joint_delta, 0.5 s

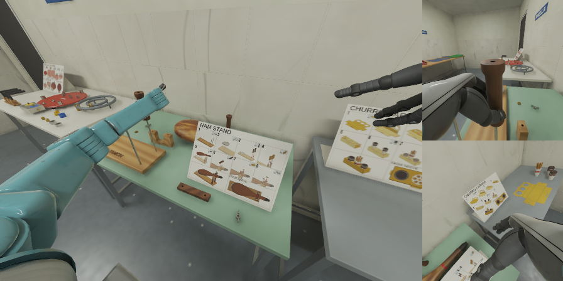R joints 119 34 -73 107 -102 104 -22, 523 -118 496, 50 55 -67, 36 -83 -42, 96, tips 15 -12 123, 21 106 124, 4 106 125. L joints 71 52 -51 68 8 -95 131, 595 627 291, 52 43 -74, 49 -86 -15, 23, tips 19 -25 125, 21 -63 125, 4 -63 124. Torso joints 306. Base. Head 26 37. Camera 147 38 615, 72 35 -61, 43 -90 0

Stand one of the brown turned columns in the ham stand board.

L485497501496497510512485t500484496i500505499m500508497 E500500
